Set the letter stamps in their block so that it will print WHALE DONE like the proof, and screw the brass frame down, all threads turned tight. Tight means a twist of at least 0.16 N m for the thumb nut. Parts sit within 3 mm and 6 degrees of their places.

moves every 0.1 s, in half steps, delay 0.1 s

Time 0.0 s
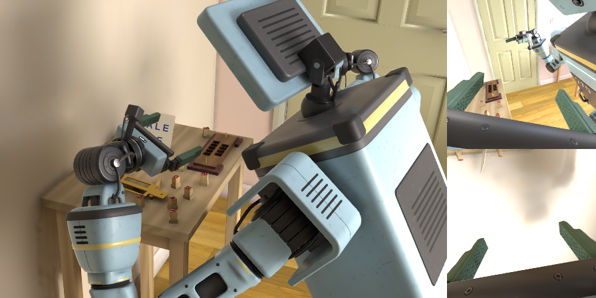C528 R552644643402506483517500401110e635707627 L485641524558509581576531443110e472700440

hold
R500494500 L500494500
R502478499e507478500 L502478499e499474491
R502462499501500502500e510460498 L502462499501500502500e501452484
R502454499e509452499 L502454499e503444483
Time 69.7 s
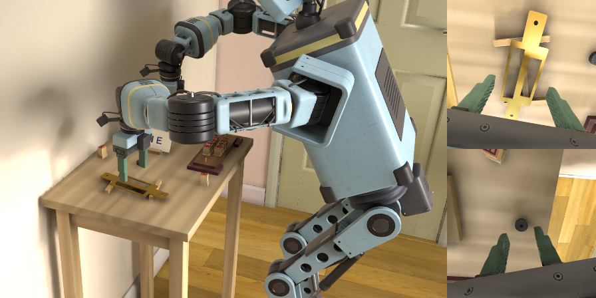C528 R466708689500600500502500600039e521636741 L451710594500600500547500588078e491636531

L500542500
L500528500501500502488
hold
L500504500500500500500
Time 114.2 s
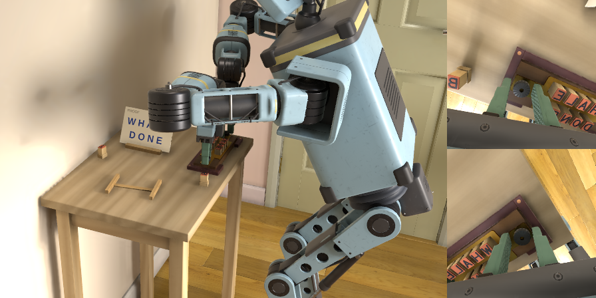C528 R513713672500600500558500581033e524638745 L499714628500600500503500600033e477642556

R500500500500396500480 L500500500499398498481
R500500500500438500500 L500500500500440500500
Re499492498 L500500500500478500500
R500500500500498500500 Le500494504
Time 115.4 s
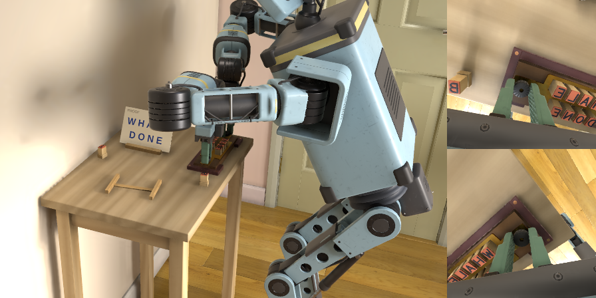C528 R513713672500600500580500560023e524638746 L499714628500600500532500595023e477641556

R499500498500618500500 L500500500499620503500
R499500496500620500500 L500500500499622503500e499486507
R499500496500620500500 L499500498499620503500
R497500497500620500500e500506500 L499500498499620503500e499486507
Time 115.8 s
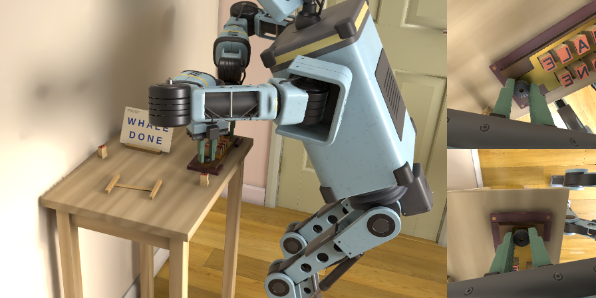C528 R513713672500600500597500477023e524640746 L499714628501600500594499535023e477639557

R497500497500622500500 L499500498499620503500
R497500497500620500500 L499502498500620504500e499486503
R499500496500620500500 L499502498501620504500
R497502499500620500500e500506500 L499502498501620502500
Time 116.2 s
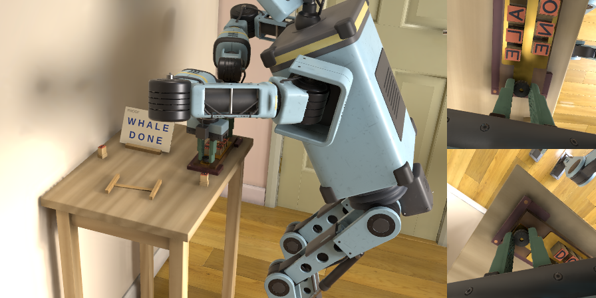C528 R513713672500600500542500409023e524642747 L499714628501600500586499448023e477636558

R497502499500620500500 L497502499501620502500e500484506
R497502499500620500500 L497502499501620504500
R497502499500620500500 L497500499501618504500
R497500499502622499500e500508500 L497500499501620502500e502492499
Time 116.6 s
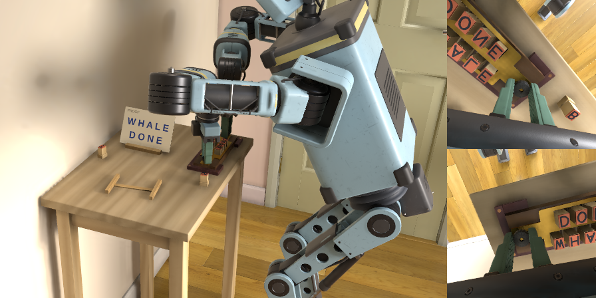C528 R513713672500600499457499410023e524644747 L499714628501600499514499401023e477633559

R498500501502614499500 L498500501501616502500
R500502500502574499500 L498500501503576501500
R500502500500530500500 L500500500
L500500500503504501500
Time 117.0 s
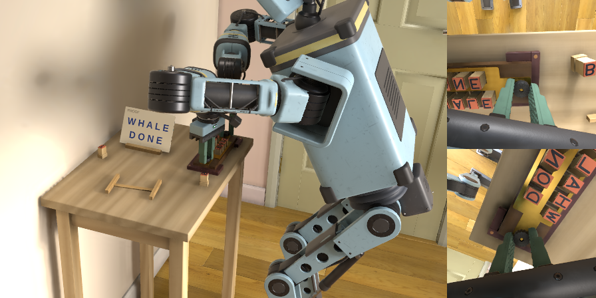C528 R513713672500600499406500465023e525647747 L498714628500600499441500419023e477632559

hold
R500500500502498499510 L500500500502500499510
hold
hold
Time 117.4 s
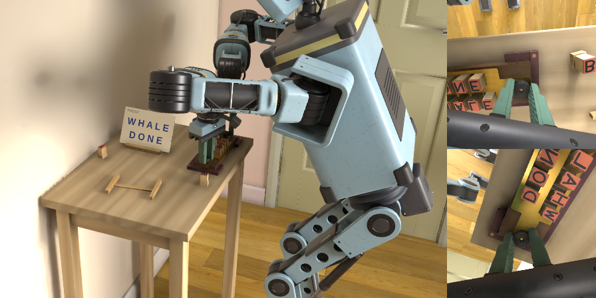C528 R513713672500600499405500467023e525647747 L498714628500600500440500420023e477632559

hold
R500500500500496500500 L500500500500496500500
R500500500500458500500 L500500500500458500500e500498500
R500500500500414500500 L500502500500412500500
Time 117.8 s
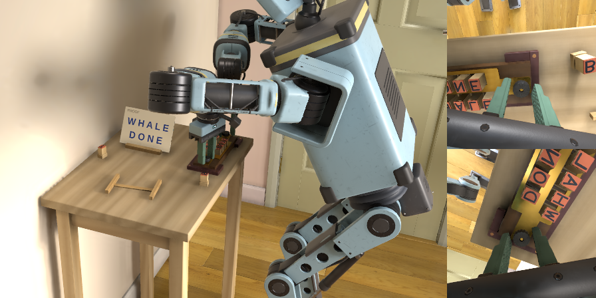C528 R513713672500600500406500466033e525647747 L499714628500600500441500420033e477632559

R500500500500390500500 L500502500500392500500e499508503
R500502500500386500500e497486499 L500502500502386499500
R500498500500386500500 L500498500502386499500
R498496501500386500500 L498498501502386499500
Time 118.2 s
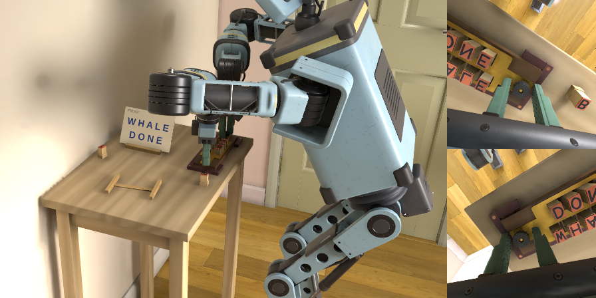C528 R513714672501600500453500412033e524645747 L499715628500600500510500400033e477634559

R500502500500386500500 L500502500500386500500e499514496
R500500500500384500500 L500500500500384500500
R500500500500384500500 L500500500502386499500e500508496
R500502500500386500500e499490496 L500500500502388499500
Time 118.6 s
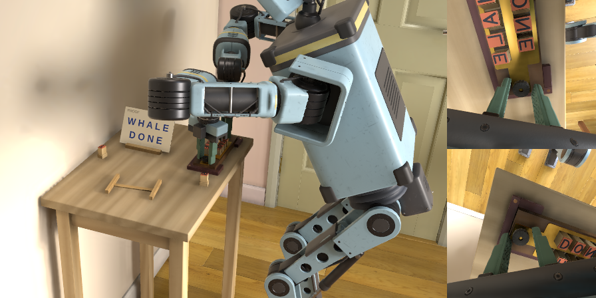C528 R513713672500600500536500407033e524642746 L498714628500600500582500442033e477636558

R500500500500386500500 L500498500502386499500
R500498500500386500500 L500500500502386499500
R504500499499382498500e499490496 L498502501501384497500e500512500
R500500500500384500500 L500500500499384498500
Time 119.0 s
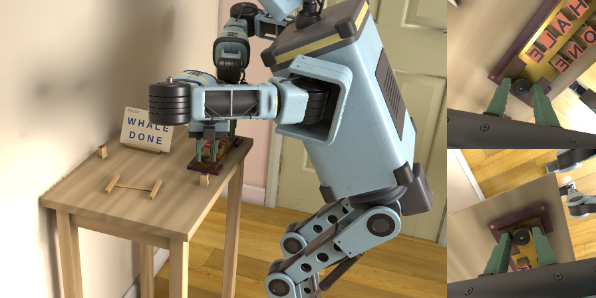C528 R513713672500600499594499465033e524641746 L498714628500600501598500522033e477639557

R500500500500386500500 L500500500500386500500
R500500500500386500500 L500500500502386499500e502512499
R500500500500384500500 L500500500501386497500
R498500501500386500500e499488498 L500500500501388497500e501508497
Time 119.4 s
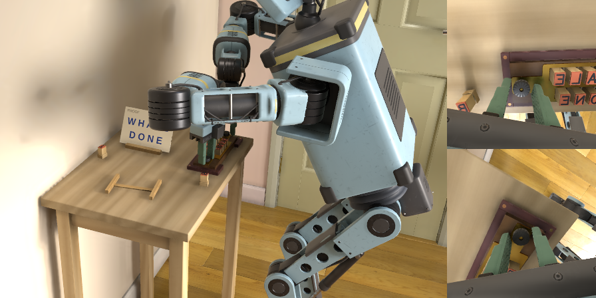C528 R513713672501600500587500548033e524639746 L499715628500600500547500588033e477641556

R498500501500388500500 L500502500500386500500
R500500500500386500500 L500500500500386500500e500508500
R502500499500392500481 L500500500502392499481
R500500500500430500500 L500500500502430499500
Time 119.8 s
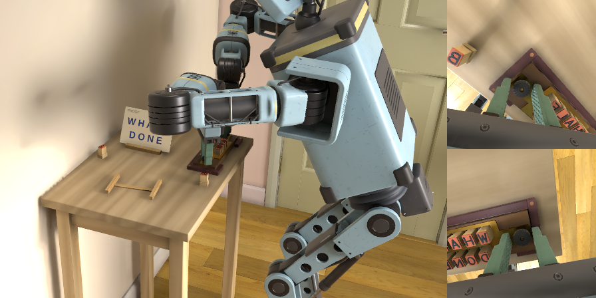C528 R513713672500600500521500598033e524637745 L499715628500600500464500593033e477643556

R500500500500474500500 L500500500500474500500
R499500498500494500500
R499500498500504500500 L500500500500506500500
R499500498500544500500 L500500500500544500500
